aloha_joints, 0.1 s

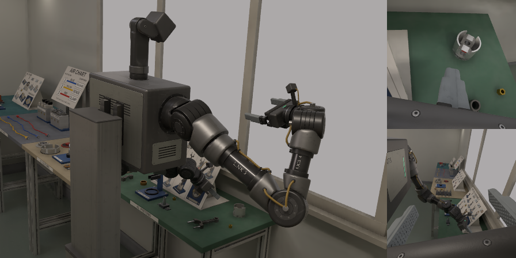R joints 17 56 43 130 -69 56 -108, 323 -315 618, 10 99 -7, 94 -7 33, 110. L joints 16 17 -40 92 -11 -48 -143, 570 98 90, 66 -30 -70, -37 -93 4, 0. Torso joints 933. Base. Camera -778 -1217 920, 64 72 -26, 75 -65 6
[0.277, 0.305, -0.700, 1.606, -0.192, -0.838, -2.489, 0.00, 0.303, 0.969, 0.754, 2.269, -1.209, 0.981, -1.886, 1.00, 0.933, 0.000, 0.000, 0.000]

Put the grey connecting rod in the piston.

[0.330, 0.242, -0.740, 1.524, -0.159, -0.869, -2.504, 0.36, 0.299, 0.971, 0.751, 2.261, -1.212, 0.983, -1.898, 1.00, 0.933, 0.000, 0.000, 0.000]
